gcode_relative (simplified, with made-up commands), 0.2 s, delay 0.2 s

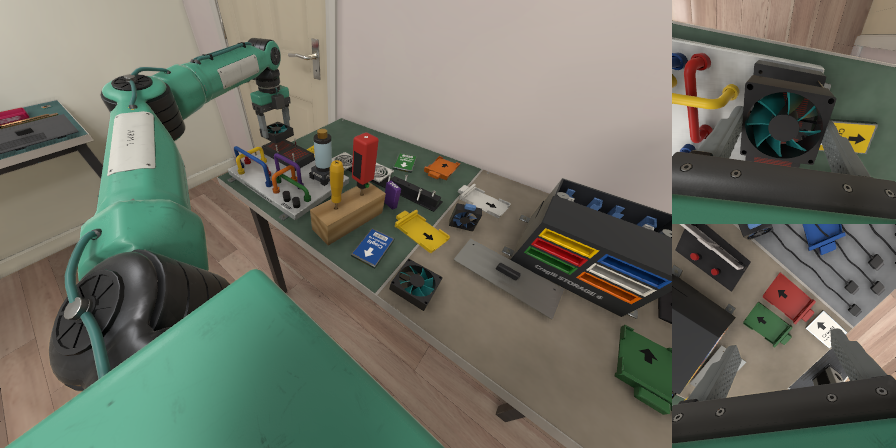R 583 -346 284, 0 0 -100, -64 -77 0, 96. L 566 743 108, -1 0 -100, 100 2 -1, 79. Base. Camera 114 56 474, 51 48 -71, 68 -73 0

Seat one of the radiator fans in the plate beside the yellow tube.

T2 G91 G1 X0.3 Y0.4 Z-4.3 A0.0 B0.0 C0.0 S73.2
